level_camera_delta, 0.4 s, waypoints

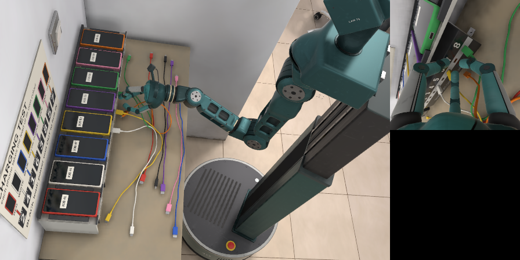R -56 1150 728, -85 53 3, 53 85 0, 22, tips 0 -21 154, 16 9 152, -16 9 152. Base. Camera 1228, 15 87 47, 99 -17 0

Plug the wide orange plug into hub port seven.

R523495507498479498498t500503499i501500500m501499499 B500500500
